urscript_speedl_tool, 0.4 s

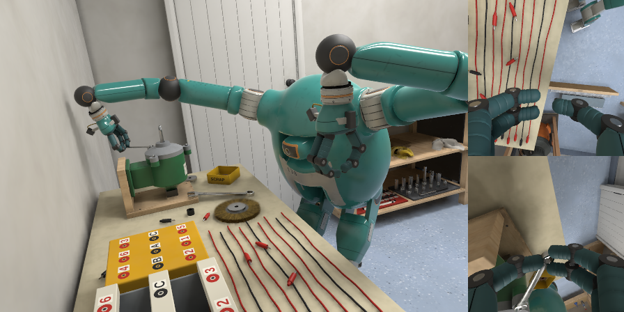R -447 303 1236, 32 91 26, -6 -26 97, 4, tips 0 -12 129, 12 11 131, -12 8 131. L 184 263 653, 0 100 0, 90 0 43, 14, tips 0 16 130, 12 -15 131, -12 -15 131. Base. Camera 1282, -3 29 96, 99 12 0

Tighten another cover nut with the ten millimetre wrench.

speedl(in_tool([-0.033, 0.059, 0.030, 0.19, -0.14, 0.54]), a=5) # right
rq_move(255) # right
set_thumb([0.000, 0.000, 0.000]) # right
set_index([0.000, 0.000, 0.000]) # right
set_middle([0.000, 0.000, 0.000]) # right
speedl(in_tool([0.000, 0.000, 0.000, 0.00, 0.00, 0.00]), a=5) # left
rq_move(227) # left
set_thumb([0.000, 0.000, 0.000]) # left
set_index([0.000, 0.000, 0.000]) # left
set_middle([0.000, 0.000, 0.000]) # left
set_base([0.000, 0.000, 0.000])
